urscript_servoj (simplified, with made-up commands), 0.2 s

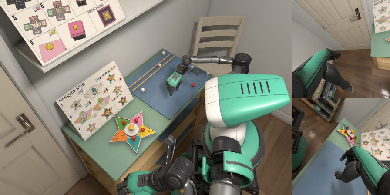R joints 110 118 -99 131 115 -65 -53, 326 -347 87, 2 2 -100, 51 86 2, 24, tips 15 19 124, 15 74 125, 7 43 74, -10 40 66, -22 39 59. L joints 138 78 -67 108 92 -115 37, 381 371 427, 0 0 -100, -99 -16 0, 96, tips 15 12 123, 21 -106 124, 4 -106 125, -13 -107 122, -28 -104 102. Torso joints 185. Base. Camera 317 569 1158, 13 -61 -78, -98 -20 0
right: servoj([1.9178, 2.0631, -1.7356, 2.2828, 2.0072, -1.1394, -0.9175])
right: rq_move(190)
right: set_thumb([0.015, 0.019, 0.124])
right: set_index([0.015, 0.074, 0.125])
right: set_middle([0.007, 0.043, 0.074])
right: set_ring([-0.010, 0.040, 0.066])
right: set_little([-0.022, 0.039, 0.059])
left: servoj([2.4057, 1.3623, -1.1673, 1.8827, 1.6084, -1.9985, 0.6428])
left: rq_move(0)
left: set_thumb([0.015, 0.012, 0.123])
left: set_index([0.021, -0.106, 0.124])
left: set_middle([0.004, -0.106, 0.125])
left: set_ring([-0.013, -0.107, 0.122])
left: set_little([-0.028, -0.104, 0.102])
set_torso([0.185])
set_base([0.000, 0.000, 0.0000])

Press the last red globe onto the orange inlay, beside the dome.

right: servoj([1.9052, 2.1857, -1.7015, 2.2342, 2.0560, -1.2518, -1.0606])
right: rq_move(191)
right: set_thumb([0.016, 0.019, 0.124])
right: set_middle([0.007, 0.044, 0.074])
right: set_little([-0.021, 0.039, 0.059])
left: servoj([2.4072, 1.3620, -1.1663, 1.8821, 1.6086, -2.0004, 0.6429])
